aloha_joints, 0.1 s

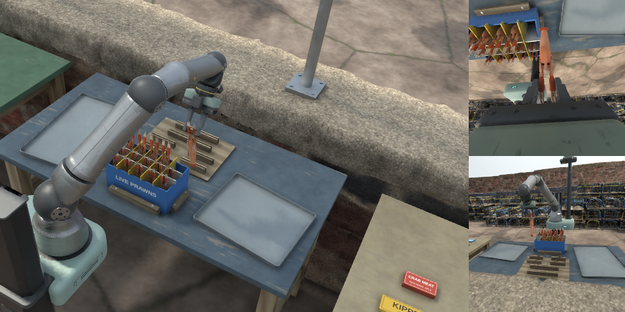R joints 37 39 36 76 -22 102 1, 504 -151 333, -51 1 -86, -1 -100 -1, 33. Torso joints 582. Base. Camera -639 -761 1401, 69 27 -67, 45 -88 11
[0.642, 0.688, 0.631, 1.335, -0.392, 1.785, 0.016, 0.30, 0.582, 0.000, 0.000, 0.000]

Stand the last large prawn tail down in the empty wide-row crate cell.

[0.571, 0.737, 0.650, 1.263, -0.375, 1.920, 0.079, 0.24, 0.582, 0.000, 0.000, 0.000]
